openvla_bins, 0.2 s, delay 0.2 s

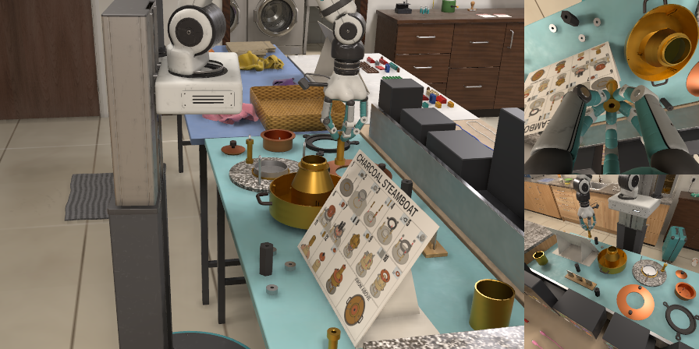R 192 -100 1595, -2 92 38, 87 -17 46, 19, tips 0 -18 146, 17 -6 146, 10 14 146, -11 14 146, -16 -5 147. Base. Camera 847, 2 -92 -39

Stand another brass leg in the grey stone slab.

114 108 168 127 115 121 6 128 128 128 128 128 128 128 128 128 128 128 128 128 128 128 128 128 128
